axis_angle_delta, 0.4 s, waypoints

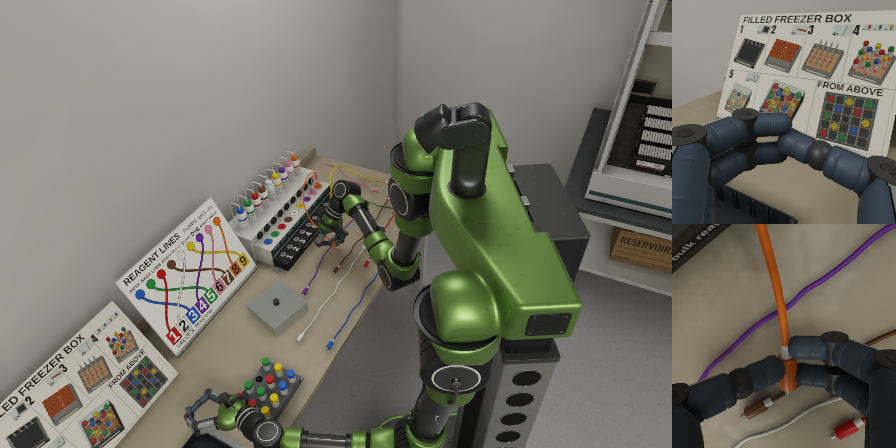R 333 -588 843, 3 -7 -100, -84 -54 1, 3, tips 0 -8 124, 12 11 130, -12 13 132. L 689 91 953, 100 -9 -2, -9 -99 -7, 0, tips 0 5 128, 12 -4 131, -12 -4 131. Base. Camera 234 731 2121, 4 -75 -67, -100 1 -7

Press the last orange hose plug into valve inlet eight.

right position: -0.1 -1.6 6.2; rotation: -0.60 -0.76 0.26 12.3; gripper: 0.0; thumb: 0.0 1.7 -1.1; index: 0.0 -1.8 -1.2; middle: 0.0 -1.9 -1.2
left position: 0.0 0.0 0.0; thumb: 0.0 0.1 0.0; index: 0.0 0.1 0.0; middle: 0.0 0.1 0.0
base: 0.0 0.0 0.0
